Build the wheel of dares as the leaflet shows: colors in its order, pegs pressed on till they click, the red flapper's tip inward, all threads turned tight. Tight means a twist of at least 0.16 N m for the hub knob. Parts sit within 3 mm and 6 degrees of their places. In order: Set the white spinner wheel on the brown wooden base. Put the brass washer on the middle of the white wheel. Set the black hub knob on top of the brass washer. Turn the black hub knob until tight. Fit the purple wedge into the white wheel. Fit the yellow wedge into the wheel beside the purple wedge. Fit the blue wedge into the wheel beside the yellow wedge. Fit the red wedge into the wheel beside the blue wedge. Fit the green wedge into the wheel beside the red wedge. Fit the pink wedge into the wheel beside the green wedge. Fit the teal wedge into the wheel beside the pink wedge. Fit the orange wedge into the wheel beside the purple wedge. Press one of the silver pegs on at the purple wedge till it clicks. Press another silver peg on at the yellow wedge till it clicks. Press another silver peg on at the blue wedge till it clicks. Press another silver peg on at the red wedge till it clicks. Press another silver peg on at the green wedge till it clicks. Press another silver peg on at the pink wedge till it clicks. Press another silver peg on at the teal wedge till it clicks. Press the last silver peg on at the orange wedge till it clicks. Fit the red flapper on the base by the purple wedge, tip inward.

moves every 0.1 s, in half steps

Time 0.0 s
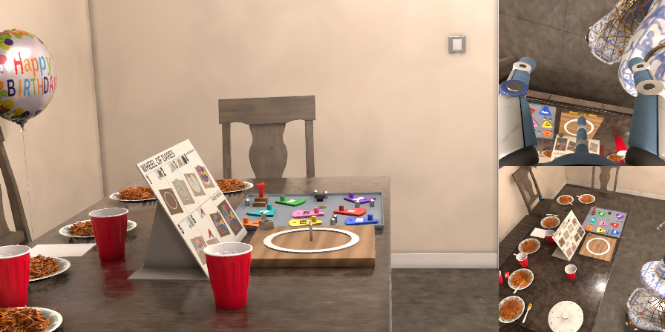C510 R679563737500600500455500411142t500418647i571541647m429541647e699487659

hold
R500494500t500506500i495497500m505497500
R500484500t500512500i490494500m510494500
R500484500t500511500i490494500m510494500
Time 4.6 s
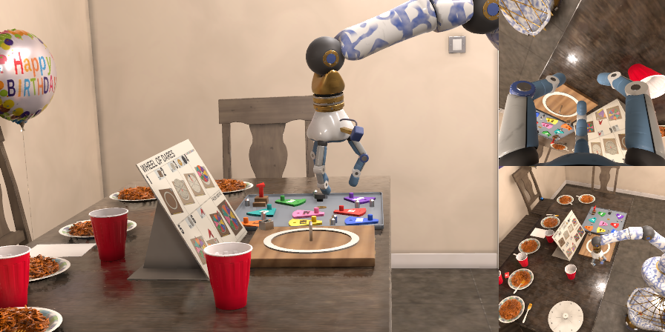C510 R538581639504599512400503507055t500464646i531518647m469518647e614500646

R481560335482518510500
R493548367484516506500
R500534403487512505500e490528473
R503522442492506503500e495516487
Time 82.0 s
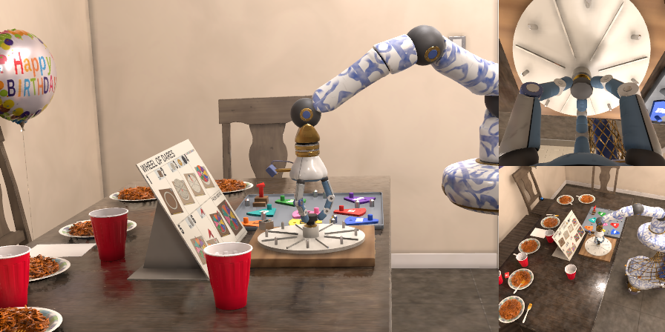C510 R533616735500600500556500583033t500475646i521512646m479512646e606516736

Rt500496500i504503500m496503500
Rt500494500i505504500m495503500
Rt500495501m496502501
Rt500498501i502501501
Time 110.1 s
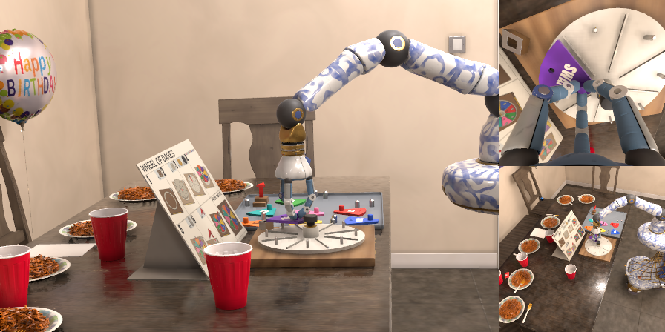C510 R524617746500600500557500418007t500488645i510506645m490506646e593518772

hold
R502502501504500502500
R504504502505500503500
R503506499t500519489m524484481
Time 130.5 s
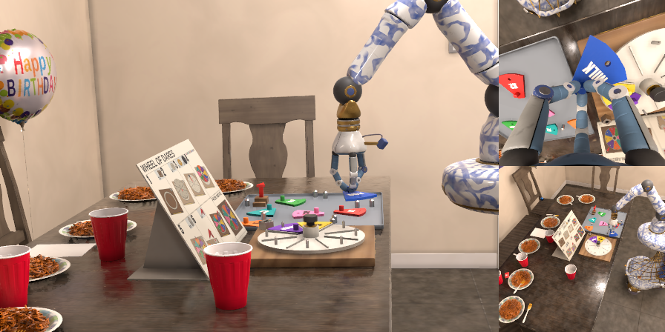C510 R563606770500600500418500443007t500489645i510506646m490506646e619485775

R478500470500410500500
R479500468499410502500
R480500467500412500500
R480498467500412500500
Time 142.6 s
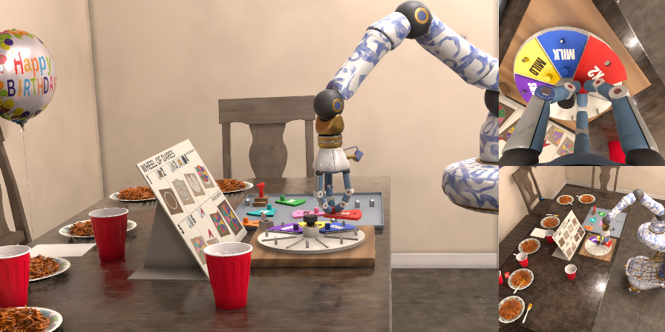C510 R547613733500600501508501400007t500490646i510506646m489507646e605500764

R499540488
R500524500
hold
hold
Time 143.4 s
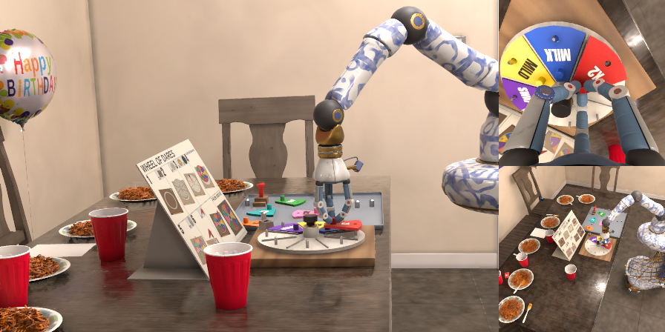C510 R546618733501600499508499400007t500490646i510506646m489507646e602504763

R501508498
R503510499
R502512501
R502512501
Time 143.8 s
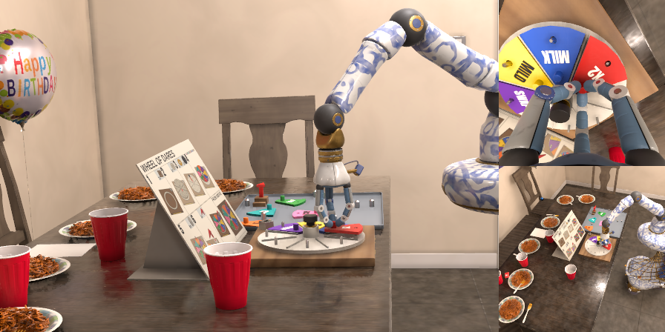C510 R547620733501600499508499400007t500490646i510506646m489507646e601505763

R501512498
R501512498
R500512500
R499508502
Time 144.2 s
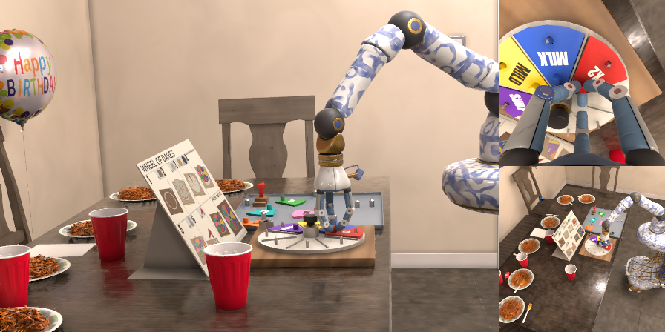C510 R547623733501600499508499400007t500490646i510506646m489507646e600507763

R499506502
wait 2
Rt500515492i480490487m520487486
Rt500505497i493496496m507495496
Rt500499500i501500500m499500500
Rt500499500i501501500m499501500
Rt500499500i501501500m499501500
Rt500498500i501501500m499501500
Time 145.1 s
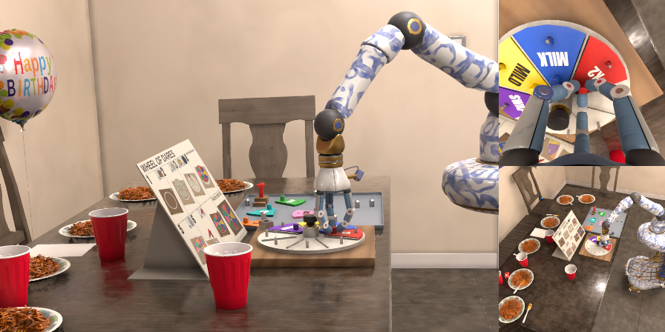C510 R547624733501600499508499400012t500488646i513507646m487508646e600507763

Rt500494500i504502500m496502500
Rt500494500i505503500m495502500
Ri503502500m497501500
hold
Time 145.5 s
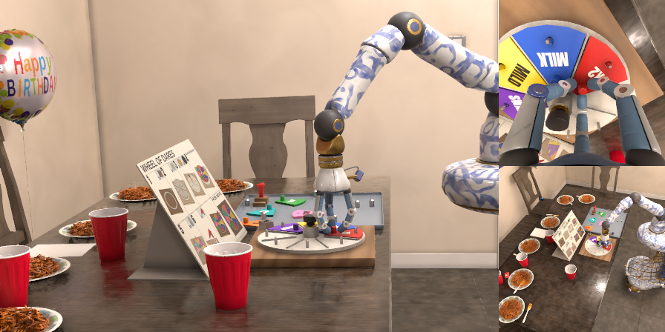C510 R547624733501600499508499400022t500481646i517510646m483510646e600507763

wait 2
R500494500
R500490500
R500484500
R500478500
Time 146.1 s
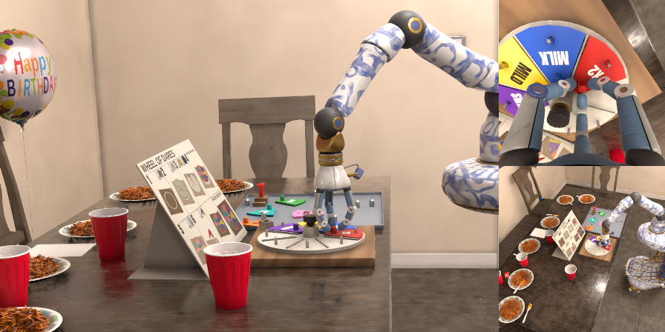C510 R547622733500600499508499400022t500481646i517510646m483510646e601506763

R500462504t500499500
R500448515
R500446544
R499456568502500501500
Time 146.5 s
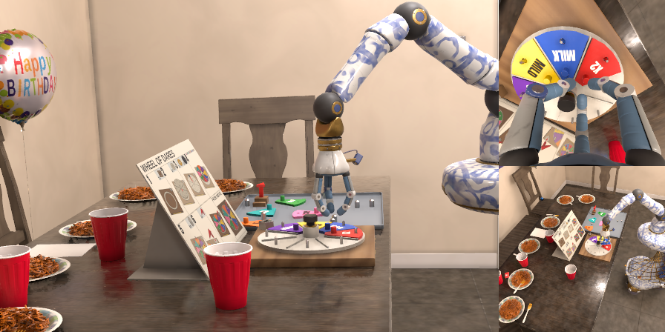C510 R547614735500600499508499400023t500481646i517510646m483510646e604500767

R500464577
R500472566503500499500
R499484539
hold
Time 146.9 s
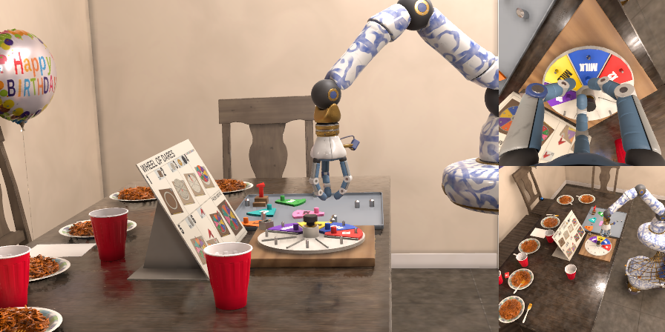C510 R547606750500600500508500400023t500480646i517510646m483510646e608495774

R500500500
hold
hold
B505500500
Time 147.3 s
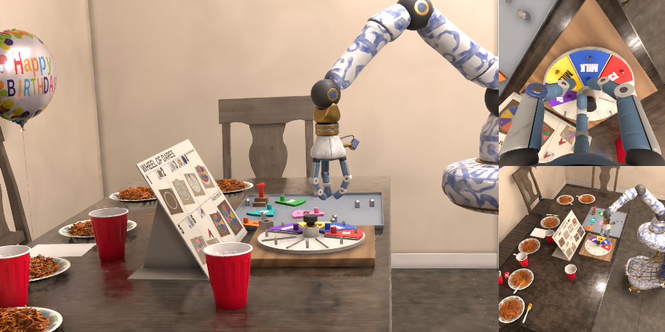C510 R547606750500600500508500400023t500480646i517510646m483510646e608495774

B514500500
B524500500
B531500500
B535500500
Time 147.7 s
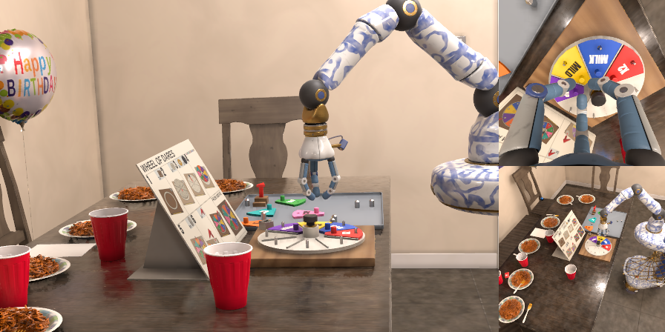C510 R538606752500600500508500400023t500480646i517510646m483510646e599495775

B536500500
B533500500
B527499500
B518499500
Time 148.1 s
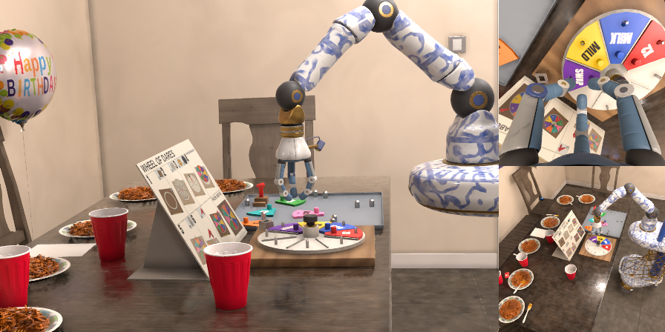C510 R524607754500600500508500400023t500480646i517510646m483510646e586495777

hold
hold
hold
hold
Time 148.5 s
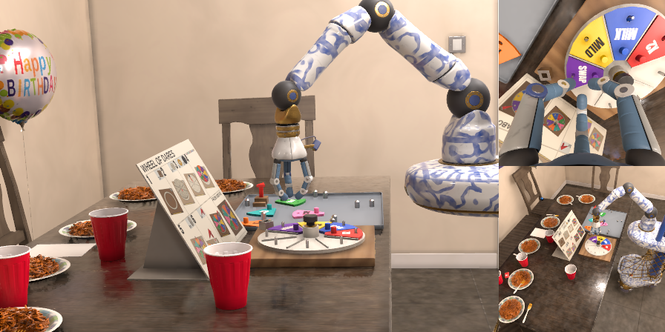C510 R523606754500600500508500400023t500480646i517510646m483510646e584495778

hold
hold
R500500524i501500500
R499500550500502500500
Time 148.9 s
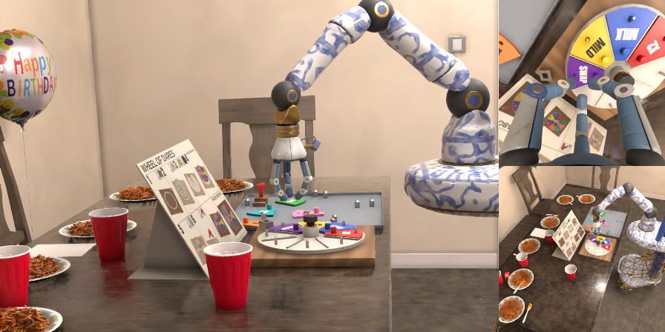C510 R522607756500600500508500400023t500480646i517510646m483510646e584495779

R501498575500504500500
R501498593500506500500
R500500610500508500500
R498500620500508500500
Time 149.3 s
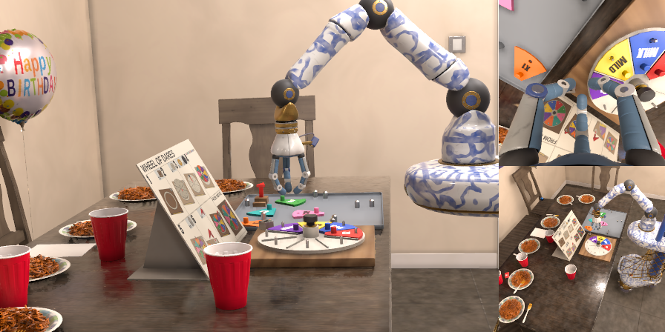C510 R523606775500600500504500400023t500480646i517510646m483510646e586493788

R499500623500510500500
R500498623500510500500
R500500623500510500500
R500500623503512499500
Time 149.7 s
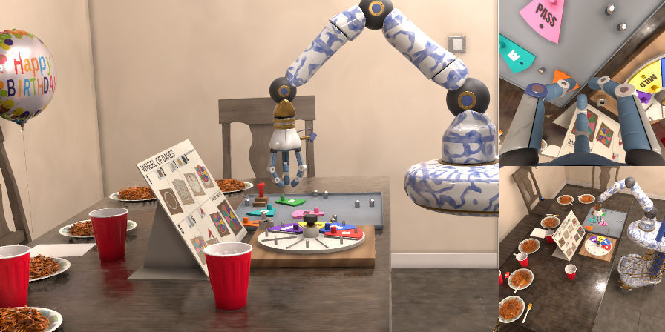C510 R523606802500600499497499400023t500480646i517510646m483510646e588494800

R499500623503512499500
R499498623500512500500
R500500625500510500500
R500500623502510501500
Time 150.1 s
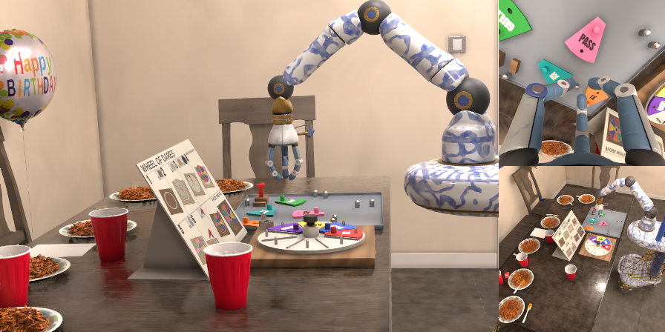C510 R523606828501600499488499401023t500480646i517510646m483510646e588498812

R499500623502510501500
R499500623502510501500
R499504623502510501500
R500512619502508501500
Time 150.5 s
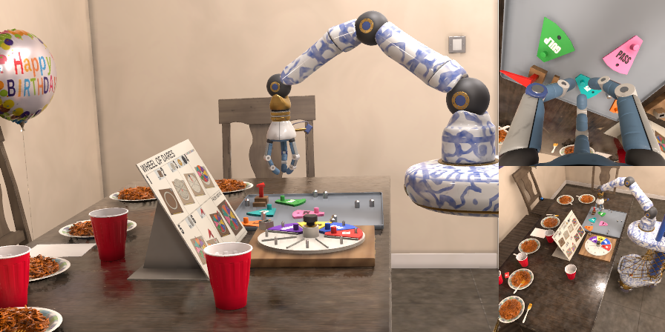C510 R524607854501600500481500402023t500480646i517510646m483510646e588506823

R501530608502506501500
R500550590
R497564558501502503500
R497566530
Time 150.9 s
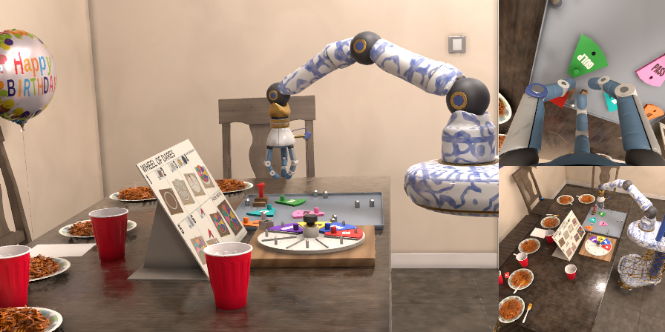C510 R524616874501600500478500402023t500480646i517510646m483510646e586520833

R499556511
R501542503
R500522500
R498508499500500500500
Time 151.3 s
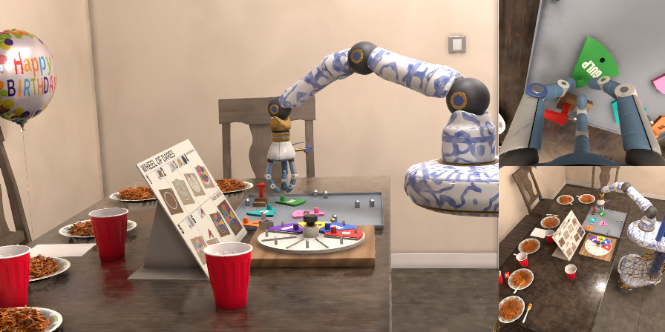C510 R524625875500600500478500402023t500480646i517510646m483510646e585525835

hold
hold
R500508500t500501500i499500500
R499520502500502500500t500503499i496498498m504498498
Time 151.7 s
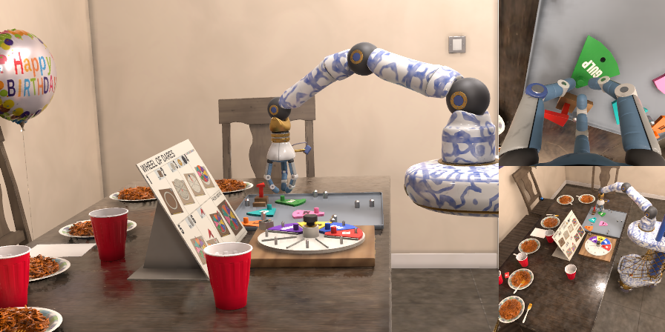C510 R524626875500600500478500402023t500481646i517510646m483510646e584526835

R499524502t500500501i499500500m501500500
R499520502t500502499i496498498m504497498
R500514500t500506497i492495496m508495496
R500508500t500499500i501501501m498501501
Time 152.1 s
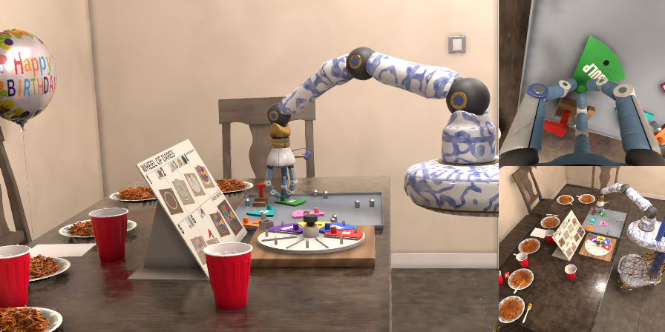C510 R524631875500600500477500403014t500484645i513507644m488507644e583529835

R500504500
Rt500496502i506503503m494504503
Rt500503501i499499501m502499501
Ri497498501
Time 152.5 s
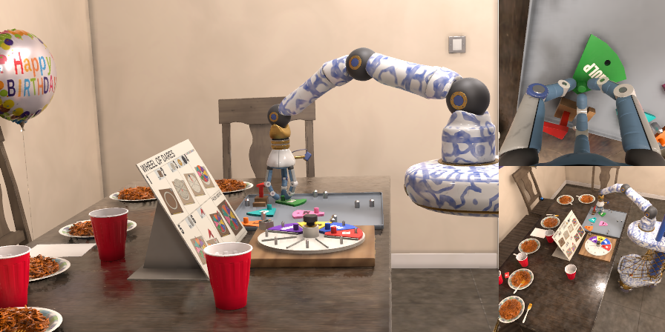C510 R524631876500600500477500403020t500482646i516509646m484509647e583530835

Rt500505500
Rt500505500i496498500m504497500
Rt500505500i495497500m504498500
Rt500505497i492495496m507496496
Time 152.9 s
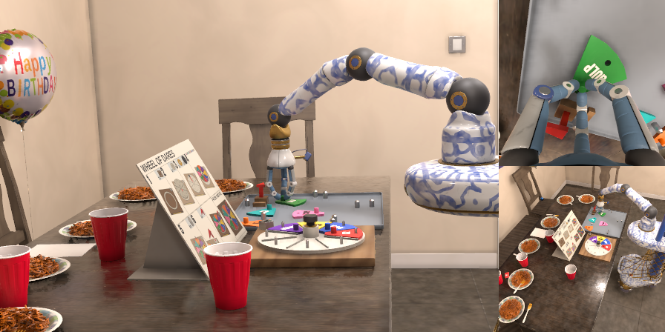C510 R524631876500600500477500403011t500487647i512507647m488507647e583530835

Rt500516490i479488485m520488485
Rt500523484i471483475m529483476
Rt500521487i473485479m526486480
Rt500522485i472484476m528484477
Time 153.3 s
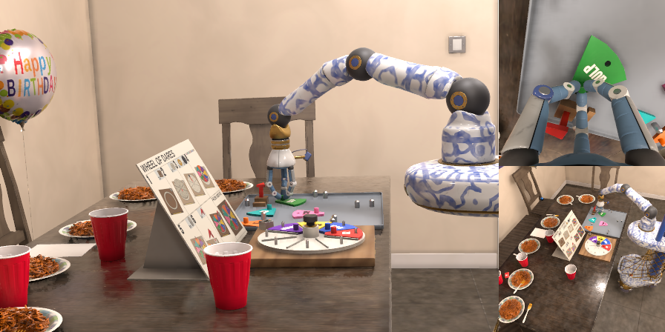C510 R524631876500600500477500403007t500489645i510506646m490506645e583530835

Rt500523484i470483474m530483475
Rt500524484
Ri469482473m531483473
R500498500t500525483i468481472m532482472
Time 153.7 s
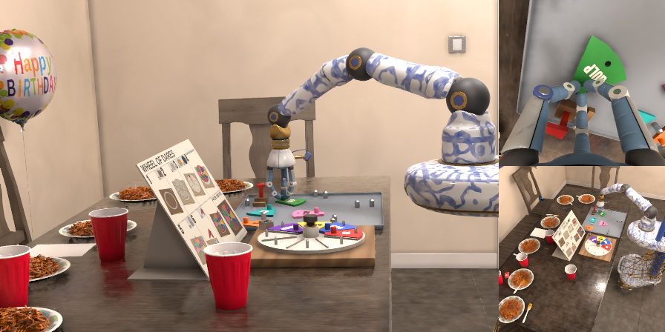C510 R524631876500600500477500403007t500489645i510506646m490506645e583530835

R500492500
R500486500
R501482498
R500468500
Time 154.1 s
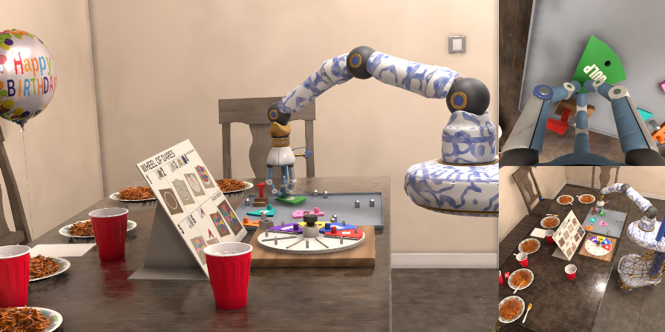C510 R524629875500600500477500403007t500489645i510506646m490506645e584528835

R500446500
R502426490
R505410469
R508418435500502500500
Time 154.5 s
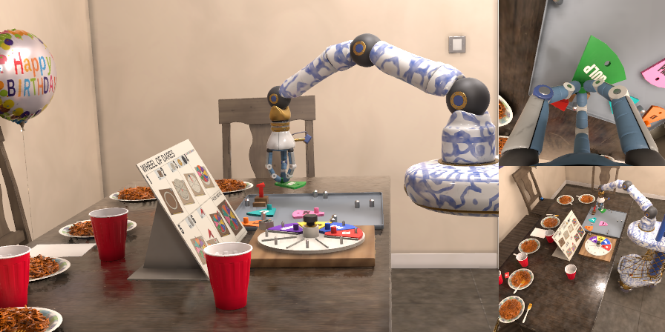C510 R524614873500600500477500403007t500489645i510506646m490506645e587517832

R513444400501504498500
R515470377499508497500
R516488369498510499500
R518496365498510499500
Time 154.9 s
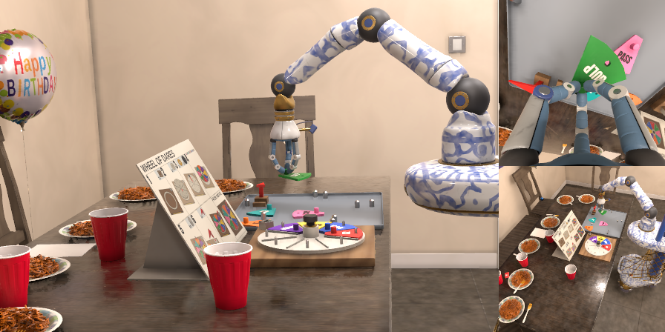C510 R527606849499600501472501404007t500489645i510506646m490506645e590501820

R518500365499512497500
R517500367499514497500
R517500367498514499500e504468429
R520500366498514499500e504472429
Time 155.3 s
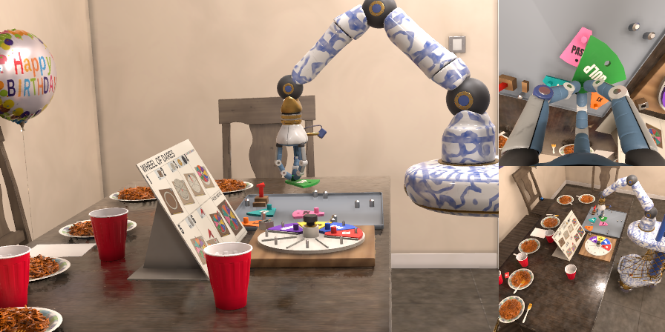C510 R529606824500600501464501407007t500489645i510506646m490506645e592492805

R518500365498514499500
R516500369498514499500
R518500370498514499500
R518500370499514497500
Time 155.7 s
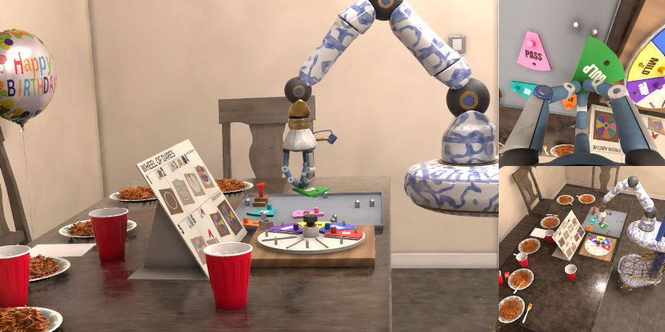C510 R533607792500600501453500412006t500490644i511502645m490507645e593487791

R516498369498514499500t500523485i466487472
R516500369498514499500i465489472m530479471
R518500370498512499500
R519500368500512500500i464490472m529477472
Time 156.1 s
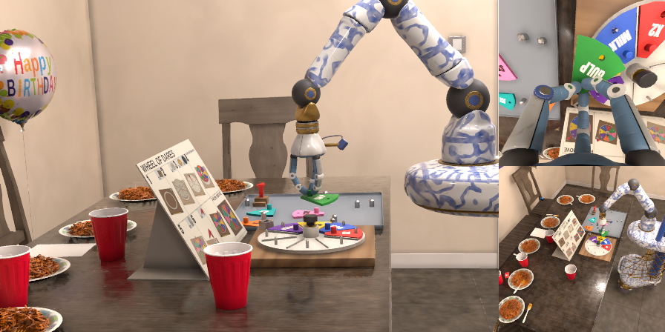C510 R536606764500600500445500417006t500491644i512501645m491508645e593487777

R518500370500510500500
R517502371498510499500t500522486i464491472
R515506377498508499500
R514516394i463492472m529477471
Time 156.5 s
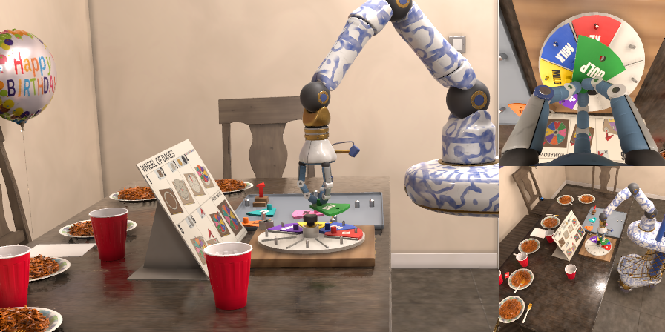C510 R539607736501600501438501421006t500491644i512501645m491508645e593490764

R512532417497502501500
R508542449
R502542477t500521486i463493472m529477472
R501532494500500500500
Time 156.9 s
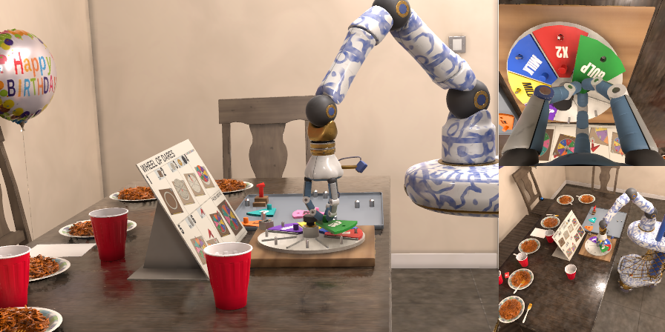C510 R541615723500600500438500422006t500491644i511502645m490507645e589495756

R500514500
hold
Rm534481470
Rt500517490i476480476m538494472
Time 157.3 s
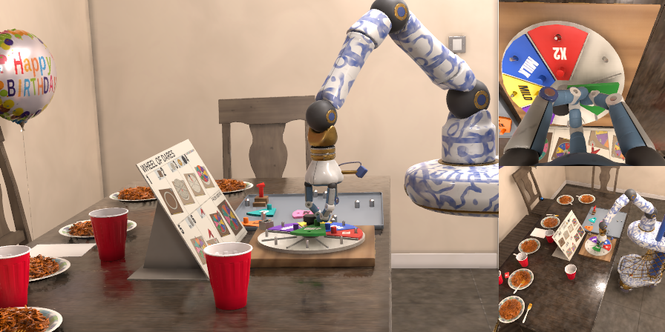C510 R541617723500600500438500422007t500505636i485509632m496487636e589496755

Rt500505498i500483496m520504490
Ri501482498m519504491
R499502502498498499500t500486510i522494514m498516508
R495504502487492499500t500484510i524498514m495515507
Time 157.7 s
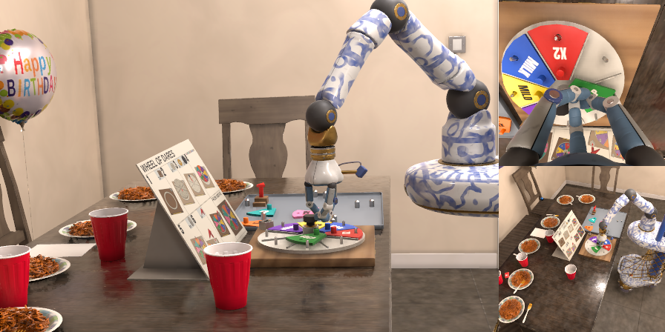C510 R541617723500600500438500421008t500506638i485509634m494488641e588496755

R492504503480490500500
hold
Rt500497501
Ri504498502m502503500
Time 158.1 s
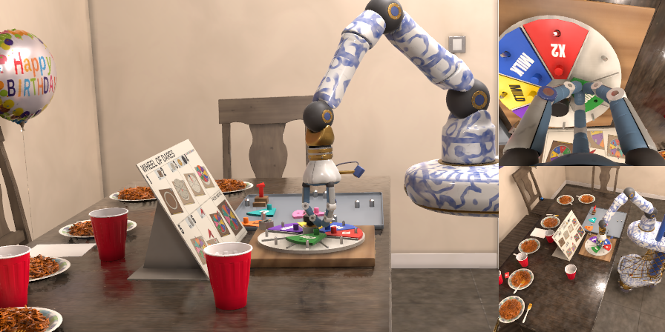C510 R540618723501600491442493419003t500491646i506507646m489502647e586496761

Rt500499500i502498501m502503500
R499488502501512498500t500493501i506501500m497505500
R500474500501528498500t500489501i509504500m492506500
R500472500503552497500t500491500
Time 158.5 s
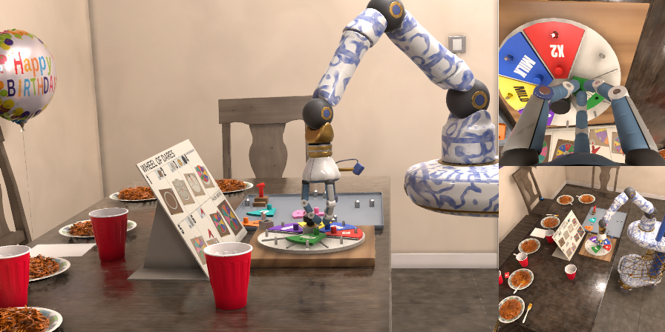C510 R540616724501600492437494423008t500487647i510506647m489506647e588495760

R500480500504574495500m495503500
R500486500503586493500
R499488502503590493500i501501500
R496490500504588495500
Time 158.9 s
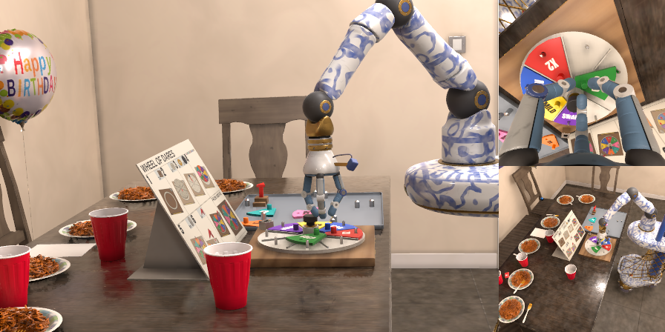C510 R540612724501600494403499476023t500480646i517510647m483510647e592493755

R494492499504588495500
R493496501504590495500
R490498502503590497500
R489500504503590497500
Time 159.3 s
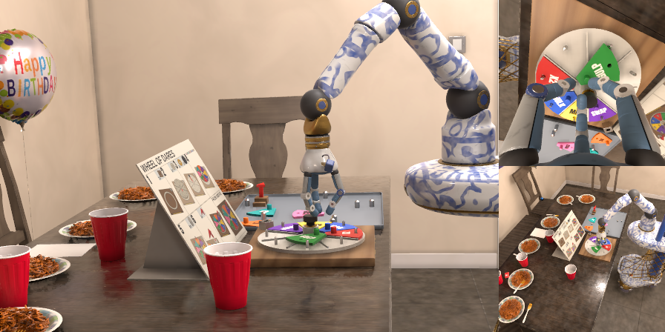C510 R538611724500600496409502540023t500480646i517510647m483510647e595494749

R489502504503590497500
R490506502505588498500
R493510501504588500500
R497518501504570502500
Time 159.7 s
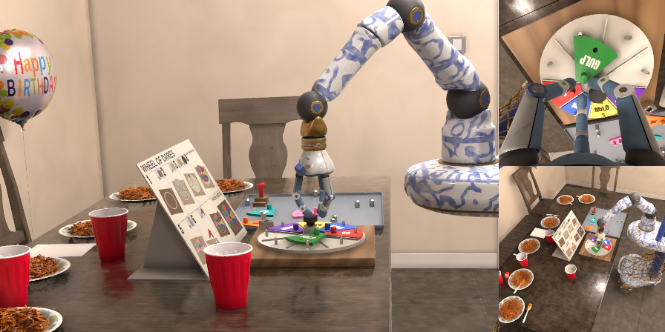C510 R536611725501600499446501584023t500480646i517510647m483510647e596497743

R499526502502542501500
R499522502500520500500
R498510499500506500500
hold
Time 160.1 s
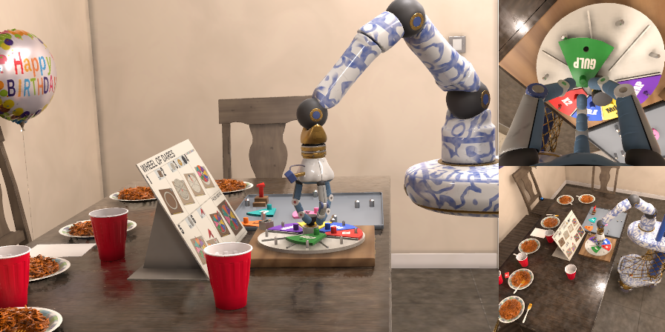C510 R535616725500600500472500596023t500480646i517510647m483510647e596499740

hold
R499512502
R497524503
R497526503
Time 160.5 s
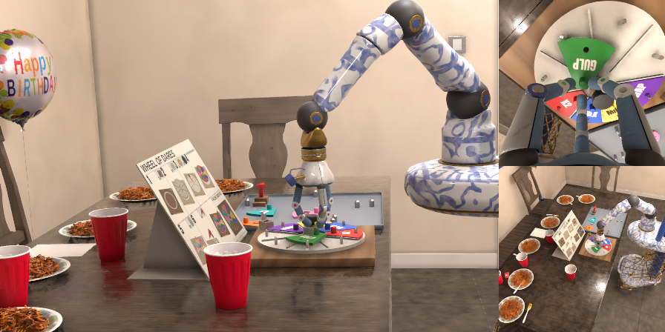C510 R535618725500600500472500596023t500480646i517510647m483510647e594501739

R497520501
R500514500
R500508500
R500504500
